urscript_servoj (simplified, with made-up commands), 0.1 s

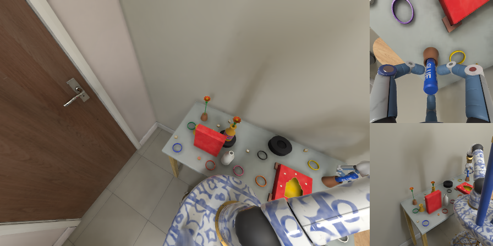R joints 44 53 1 68 -1 59 -68, 483 -405 101, 0 0 -100, 91 42 0, 27, tips 0 -23 132, 18 10 132, -18 10 132. Torso joints 535. Base. Camera 2 185 767, 49 27 -83, 48 -88 0
servoj([0.7737, 0.9248, 0.0184, 1.1912, -0.0176, 1.0270, -1.1925])
rq_move(207)
set_thumb([0.000, -0.023, 0.132])
set_index([0.018, 0.010, 0.132])
set_middle([-0.018, 0.010, 0.132])
set_torso([0.535])
set_base([0.000, 0.000, 0.0000])

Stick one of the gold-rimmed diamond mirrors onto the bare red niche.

rq_move(199)
set_thumb([0.000, -0.024, 0.132])
set_index([0.020, 0.012, 0.132])
set_middle([-0.020, 0.012, 0.132])
set_base([0.000, 0.000, -0.0001])
